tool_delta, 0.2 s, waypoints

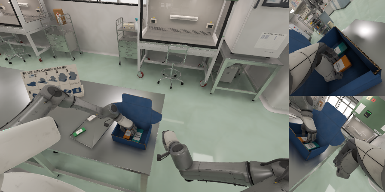R 134 730 422, -2 97 26, -9 -26 96, 0, tips 23 48 87, 19 51 134, 7 47 81, -11 44 72. L -93 872 578, 5 100 7, -96 3 29, 42, tips 14 -20 134, 25 -78 135, 7 -78 136, -11 -75 131. Base. Camera 894, 2 66 75, 100 -3 0

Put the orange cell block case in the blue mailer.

R500500500500500500500t500500501i500501501m500500499r500500500 L500500500500500500501t500501500i500499500m500499500r500499500 B500500500
